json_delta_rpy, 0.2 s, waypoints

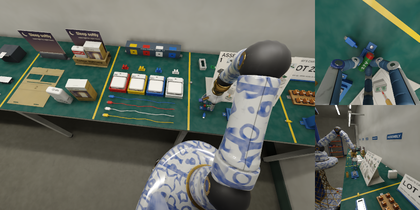R 501 79 34, 0 0 -100, 94 33 0, 14, tips 0 -20 146, 8 9 143, -9 9 142. Base. Camera -1 180 787, 42 21 -88, 44 -90 0

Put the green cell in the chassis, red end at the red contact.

{"arm": {"position": {"x": 3.9, "y": -32.2, "z": 35.4}, "rotation": {"roll": -0.2, "pitch": -0.2, "yaw": -26.1}, "grip": 0.00, "thumb": {"thumb_x": 0.0, "thumb_y": 11.8, "thumb_z": -5.4}, "index": {"index_x": -6.1, "index_y": -7.5, "index_z": -4.6}, "middle": {"middle_x": 5.4, "middle_y": -7.1, "middle_z": -4.1}}, "base": {"forward": -0.2, "left": 0.4, "turn_left": 0.0}}
